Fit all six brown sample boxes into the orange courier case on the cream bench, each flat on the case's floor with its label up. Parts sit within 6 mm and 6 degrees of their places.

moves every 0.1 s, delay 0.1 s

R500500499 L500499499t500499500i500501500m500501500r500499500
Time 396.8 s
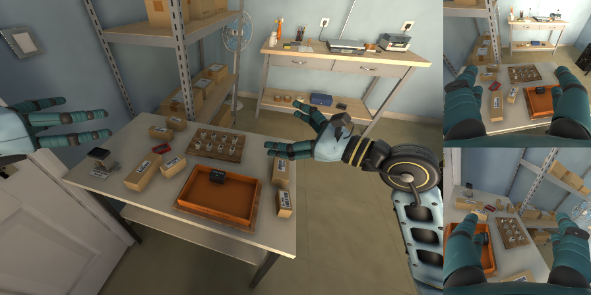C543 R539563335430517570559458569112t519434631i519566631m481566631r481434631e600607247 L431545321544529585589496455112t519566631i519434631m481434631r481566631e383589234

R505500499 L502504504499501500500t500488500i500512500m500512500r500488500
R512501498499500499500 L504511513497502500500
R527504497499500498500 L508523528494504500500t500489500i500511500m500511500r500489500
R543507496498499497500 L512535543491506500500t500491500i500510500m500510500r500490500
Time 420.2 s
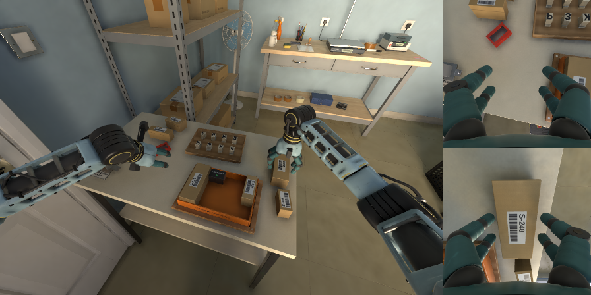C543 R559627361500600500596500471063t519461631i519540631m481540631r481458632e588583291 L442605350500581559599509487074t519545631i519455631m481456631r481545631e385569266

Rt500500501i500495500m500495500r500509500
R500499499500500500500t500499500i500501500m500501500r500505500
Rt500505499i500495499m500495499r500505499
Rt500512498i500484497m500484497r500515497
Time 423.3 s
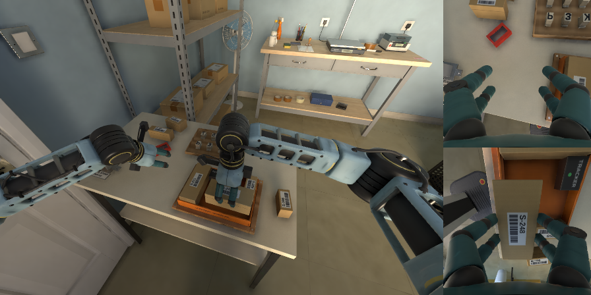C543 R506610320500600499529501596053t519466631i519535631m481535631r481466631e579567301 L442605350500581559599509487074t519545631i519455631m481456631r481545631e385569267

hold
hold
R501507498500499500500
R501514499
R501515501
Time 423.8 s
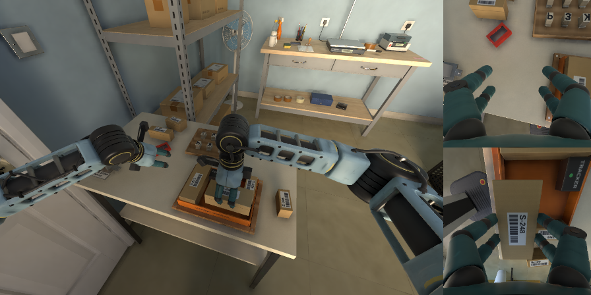C543 R506611320500600499529501596053t519466631i519535631m481535631r481466631e579567300 L442605350500581559599509487074t519545631i519455631m481456631r481545631e385569267

R502510504
R502509503
R502513501
R502515498
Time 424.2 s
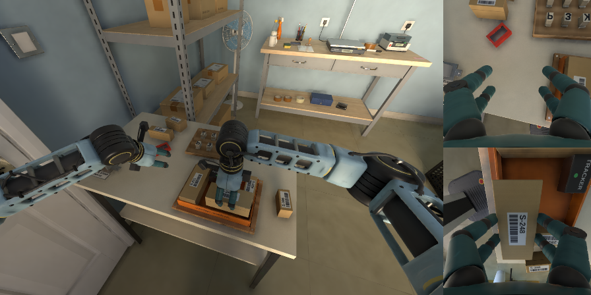C543 R506616321500600499528501596053t519466631i519535631m481535631r481466631e579569300 L442605350500581559599509487074t519545631i519455631m481456631r481545631e385569266

R503515496
R504514494
R503513493
R502513494
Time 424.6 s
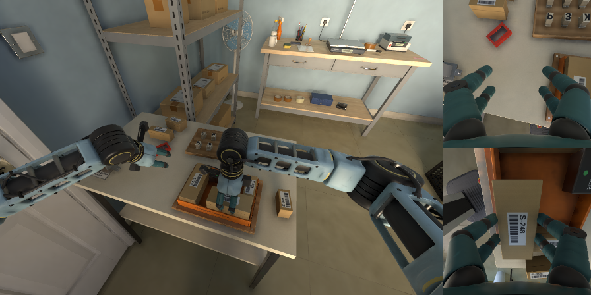C543 R507621320500600499529501596053t519466631i519535631m481535631r481466631e580571299 L442605350500581559599509487074t519545631i519455631m481456631r481545631e385569266

R501513496
R501510498
hold
R501501498500499500500
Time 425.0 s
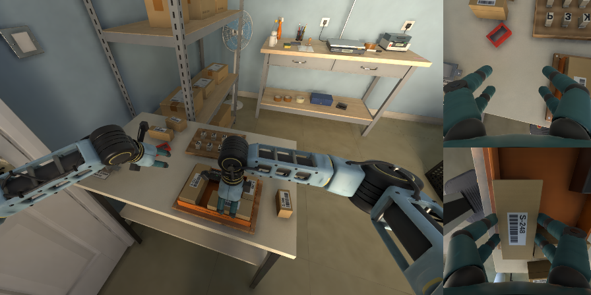C543 R507625319500600499529501596053t519466631i519535631m481535631r481466631e581573298 L442605350500581559599509487074t519545631i519455631m481456631r481545631e385569266

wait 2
Rt500512498i500480496m500480496r500519496
R501499499t500504499i500493499m500493499r500507499
Rt500499500i500501500m500501500r500499500
R501497499t500497500i500503500m500503500r500497500
R501491499t500495500i500505500m500505500r500495500
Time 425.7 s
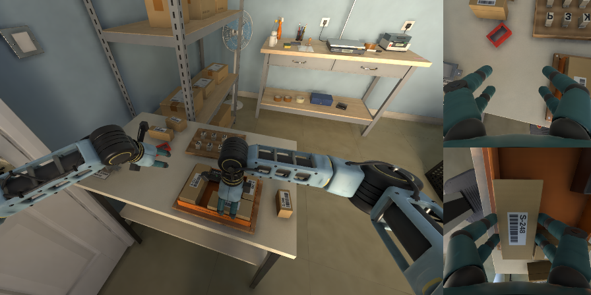C543 R507626319500600499528501596056t519465630i519537631m481536631r481464631e581573298 L442605350500581559599509487074t519545631i519455631m481456631r481545631e385569266

R502482499500501500500t500486500i500513500m500513500r500487500
R509468499501507500500t500488500i500510500m500511500r500489500
R517458499502515500500t500493500i500507500m500507500r500492500
R529461499503525500500i500502500r500497500
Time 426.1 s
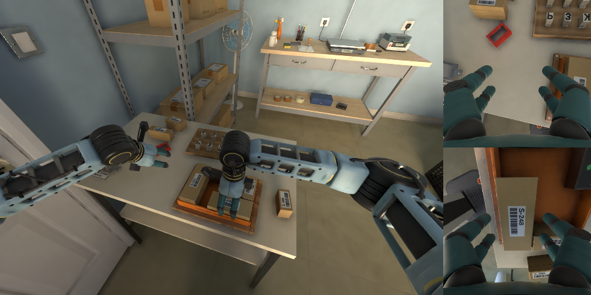C543 R508619319500600500532500595078t519452631i519547631m481547631r481454631e581571299 L442605350500581559599509487074t519545631i519455631m481456631r481545631e385569266

R539472499504534501500
R545485499505539502500
R548492499505541502500
R548495499505542503500
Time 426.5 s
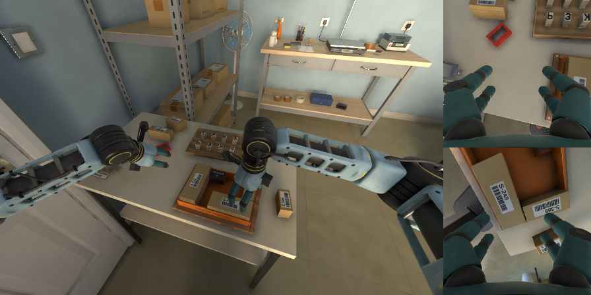C543 R520610320499600505564497576079t519452631i519548631m481547631r481452631e591567295 L442605350500581559599509487074t519545631i519455631m481456631r481545631e385569267

R547495498505542503500
R547493499505541504500
R547493499504541504500
R547493500504541505500
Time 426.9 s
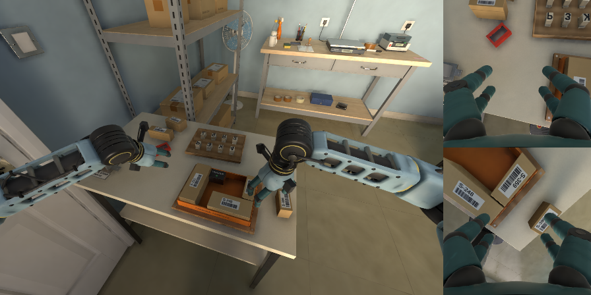C543 R536608320498599512593497537079t519452631i519548631m481547631r481452631e605566285 L442605350500581559599509487074t519545631i519455631m481456631r481545631e385569267

R545497500502539505500
R537513506496532503500
R526528511489524501500
R514534513486514500500
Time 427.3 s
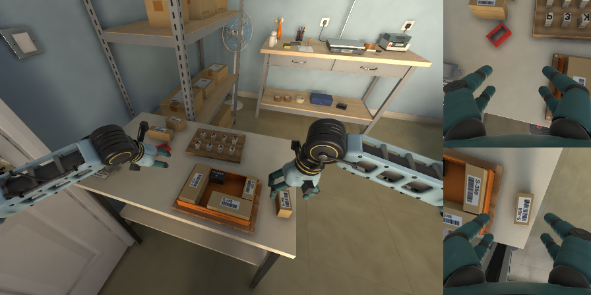C543 R550609321498599513600502495079t519452631i519548631m481547631r481452631e615564275 L442605350500581559599509487074t519545631i519455631m481456631r481545631e385569267

R505529510488506499500
R501517505 L500500499
hold
R500501499
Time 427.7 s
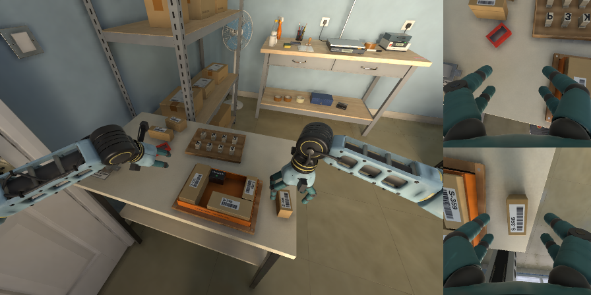C543 R553618324500600500599500487079t519452631i519548631m481547631r481452631e613567276 L442605350500581559599509487074t519545631i519455631m481456631r481545631e385569266

R500499499500500500500
hold
hold
R500509500t500513500i500488500m500488500r500511500
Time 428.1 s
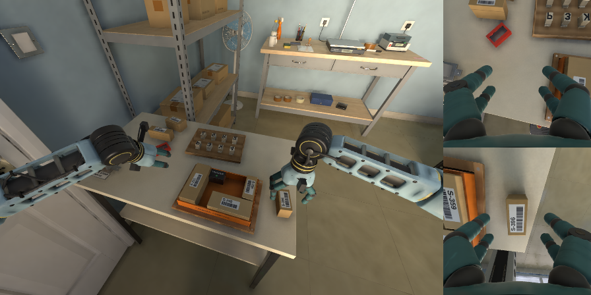C543 R552618324500600500599500487079t519452631i519548631m481547631r481452631e613567277 L442605350500581559599509487074t519545631i519455631m481456631r481545631e385569267

R499519500501501500500
R499525499t500513500i500488500m500488500r500511500
R500523499t500512500i500488500m500488500r500511500
R500515499t500512500i500488500m500488500r500512500
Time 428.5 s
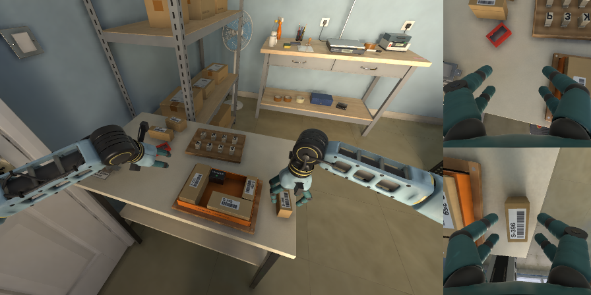C543 R552624324500600500599500486054t519466631i519536631m481536631r481462631e612569277 L442605350500581559599509487074t519545631i519455631m481456631r481545631e385569267

Rt500511500i500488500m500488500r500512500
Rt500505500i500495500m500495500r500511500
R500500499t500499500i500499500m500499500r500506500
Rt500503499i500495499m500495499r500504499
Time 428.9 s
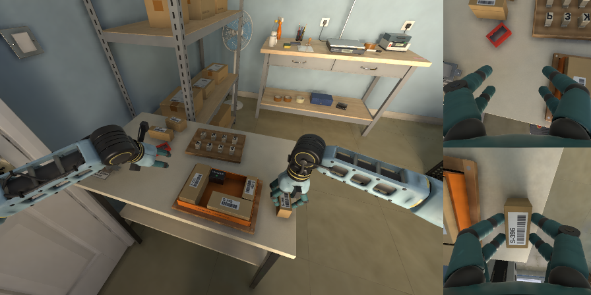C543 R552627324500600500599500486036t519475631i519528632m481527631r481474632e612570276 L442605350500581559599509487074t519545631i519455631m481456631r481545631e385569267

Rt500509497i500485496m500485496r500512496
Rt500516495i500476492m500476492r500521492
Rt500517495i500474491m500474491r500524491
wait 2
R500492499m500475490
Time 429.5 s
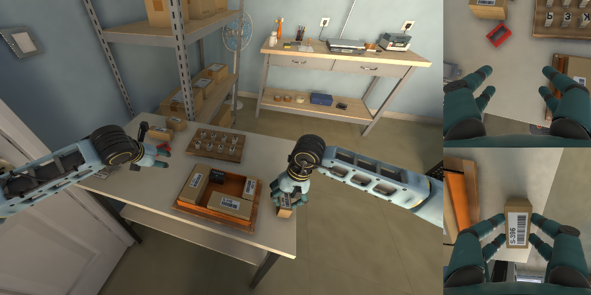C543 R552627324500600500599500486033t519477630i519526631m481525631r481476631e612570276 L442605350500581559599509487074t519545631i519455631m481456631r481545631e385569267

R500482499
R500464499500499500500
R497451500500497500500
R488451505500488500500
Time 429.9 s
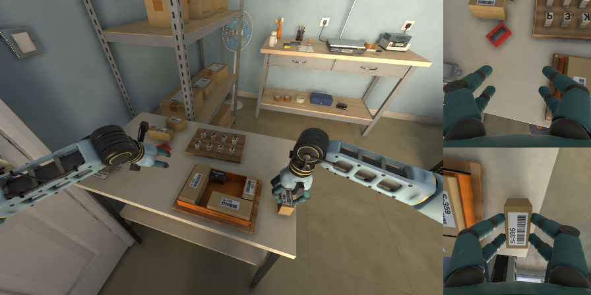C543 R552620324500600500599500486033t519477630i519526631m481525631r481476631e612569276 L442605350500581559599509487074t519545631i519455631m481456631r481545631e385569267

R478461511500478499500
R469477516499469499500
R464489519499465499500
R463496519500463500500
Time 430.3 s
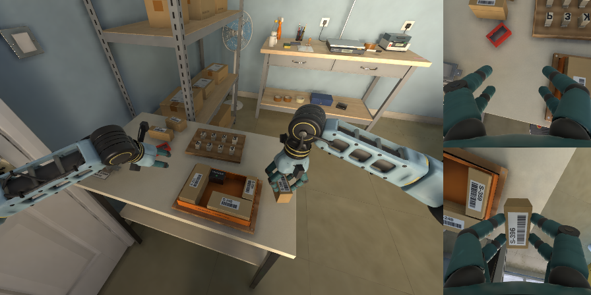C543 R545608328500600500599500512033t519477630i519526631m481525631r481476631e608566283 L442605350500581559599509487074t519545631i519455631m481456631r481545631e385569267

R463499519501463500500
R463499518501463501500
R463499519500463501500
R463499519500463501500
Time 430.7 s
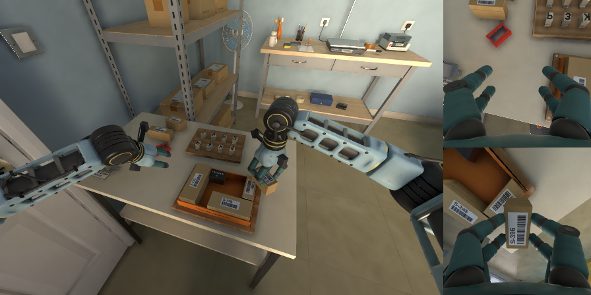C543 R533608335501600499585500552033t519477630i519526631m481525631r481476631e597566292 L442605350500581559599509487074t519545631i519455631m481456631r481545631e385569267

R463500519501463500500
R463500519501463500500
R465500518501464500500
R469501516501468501500
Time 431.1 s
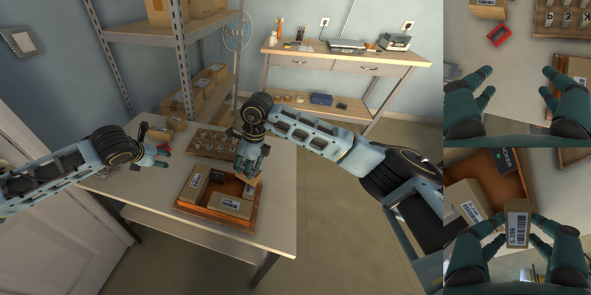C543 R520608341501600499556500583033t519477630i519526631m481525631r481476631e584565299 L442605350500581559599509487074t519545631i519455631m481456631r481545631e385569266

R475503513501474501500
R483506508501483501500
R491509504501490501500
hold
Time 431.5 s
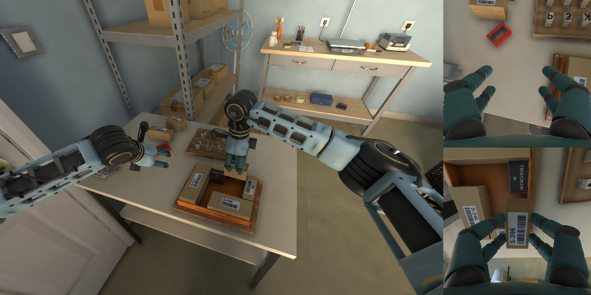C543 R512609346501600499530501595033t519477630i519526631m481525631r481476631e575563302 L442605350500581559599509487074t519545631i519455631m481456631r481545631e385569266

R500504500
hold
hold
hold
R501502498
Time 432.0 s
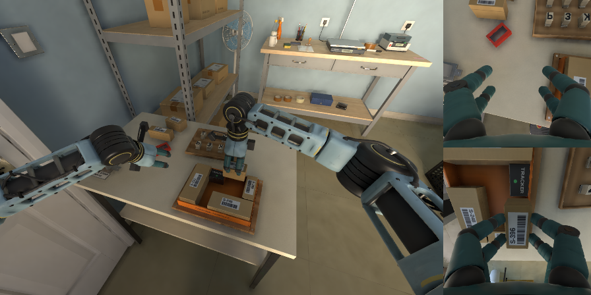C543 R511611346500600500528500596033t519477630i519526631m481525631r481476631e574564302 L442605350500581559599509487074t519545631i519455631m481456631r481545631e385569266

R502505497
R502510497
R502512498
R503510498
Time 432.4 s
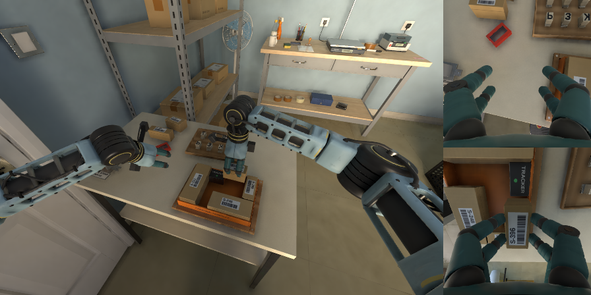C543 R512613346500600500528500596033t519477630i519526631m481525631r481476631e574565302 L442605350500581559599509487074t519545631i519455631m481456631r481545631e385569266

R505507497
R505509497
R504513498
R502516501
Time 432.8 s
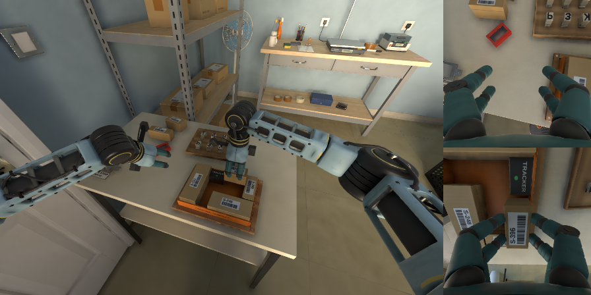C543 R513616345500600500528500596033t519477630i519526631m481525631r481476631e575566302 L442605350500581559599509487074t519545631i519455631m481456631r481545631e385569266

R502516502
R502515503
R502514503
R501514502
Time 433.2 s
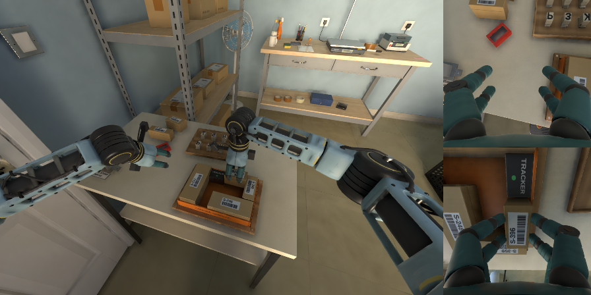C543 R513622346500600500528500596033t519477630i519526631m481525631r481476631e575569301 L442605350500581559599509487074t519545631i519455631m481456631r481545631e385569266

R501514500
R501510500
hold
R501501500
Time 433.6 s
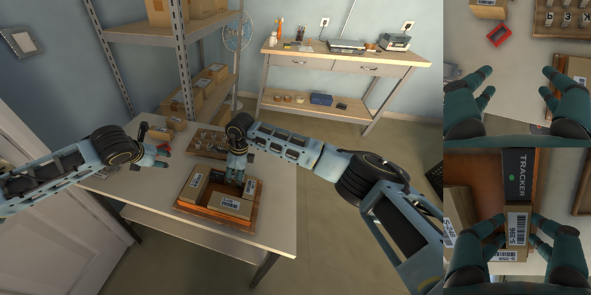C543 R513626347500600500528500596033t519477630i519525631m481525631r481476631e574570301 L442605350500581559599509487074t519545631i519455631m481456631r481545631e385569267

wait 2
Rt500508498i500487497m500487497r500512497 L494499498500503503500t500511500i500488500m500488500r500512500
Rt501500500i500501500m500501500r500500501 L485499496500505506500t500512500i500487500m500487500r500513500
R501499500t500498500i500502500m500502500r500498500 L468498492499510513500
R501498499t500496500i500504500m500504500r500496500 L453498488498515519500
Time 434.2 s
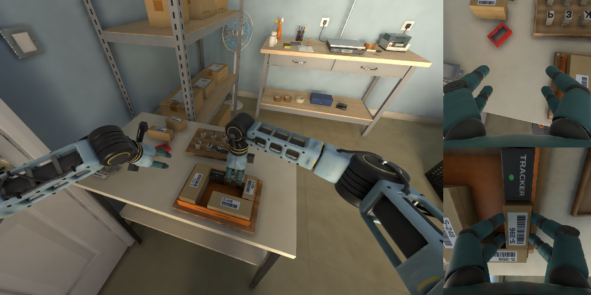C543 R513626347500600500528500596034t519476631i519526631m481525631r481475631e574570301 L440605349500581559598511485089t519553631i519448632m481448631r481552632e384568266

R500493499t499491500i500509500m500509500r500491499 L440496484496519525500t500502500
R501486499t500490500i500507500m500508500r500491499 L433494482495522528500t500501500
R502472500502500500500t500494500r500494500 L430491482494523529500
R506460501506501501500r500498500 L429490481494523529500
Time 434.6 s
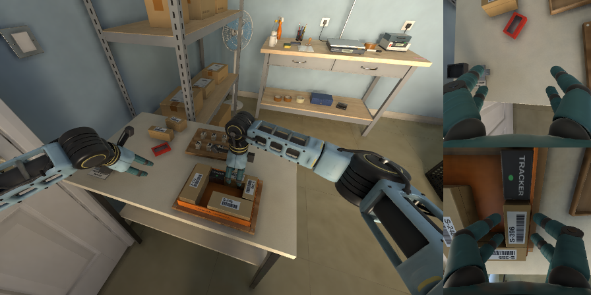C543 R513624347500600500528500596049t519467631i519533631m481532631r481467631e575570301 L422604345491582557588534466099t519558631i519443631m481443631r481557631e378563255

R515456505514502503500m500501500 L429491481493523529500
R524461509523503506500 L429495481492523529500
R531469513530504508500 L429499482490523529500
R533474513532505509500 L431502482489522528500
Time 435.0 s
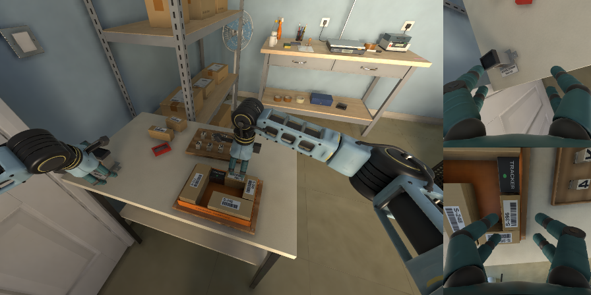C543 R517611349497599513530488595053t519465631i519534631m481534631r481465631e582565300 L398602339479581555560555442099t519558631i519443631m481443631r481557631e374556241

R531477512530504509500 L435504483490520526500
R527480510526503508500 L442505485490518523500
R520484508520502506500 L456505488492514518500
R514490505514502505500 L471503492494509512500
